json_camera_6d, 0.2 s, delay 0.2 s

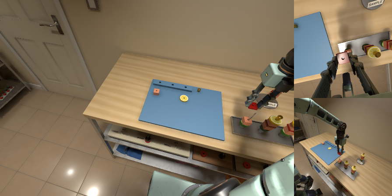R 462 21 605, 0 62 79, 97 20 -15, 35. Base. Camera 659, 0 -63 -78
{"arm": {"position": [0.462, 0.021, 0.605], "rotation": [0.248, -0.762, 0.598, 0.969, 0.196, -0.152], "gripper": 0.035}, "base": [0.000, 0.000, 0.000]}

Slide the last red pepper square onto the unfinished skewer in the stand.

{"arm": {"position": [0.481, 0.027, 0.598], "rotation": [0.255, -0.760, 0.598, 0.967, 0.201, -0.156], "gripper": 0.033}, "base": [0.000, 0.000, 0.000]}
